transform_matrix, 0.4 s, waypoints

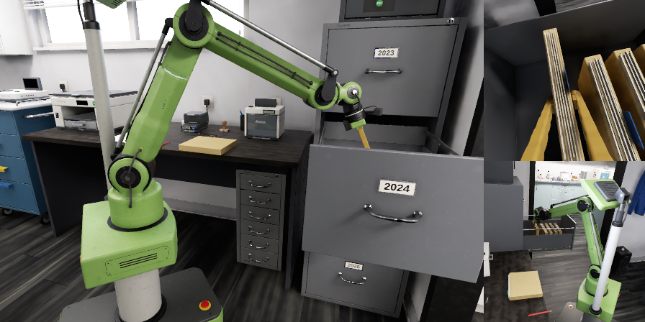R 826 -313 843, 31 -31 -90, -71 -71 0, 30. Camera -34 -970 1171, 43 84 -32, 89 -45 0
matrix: 0.636 -0.707 0.309 0.826 -0.637 -0.707 -0.307 -0.313 0.436 -0.002 -0.900 0.843; gripper: 0.030

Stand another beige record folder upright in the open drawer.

matrix: 0.635 -0.707 0.310 0.826 -0.637 -0.707 -0.308 -0.313 0.437 -0.002 -0.900 0.843; gripper: 0.052
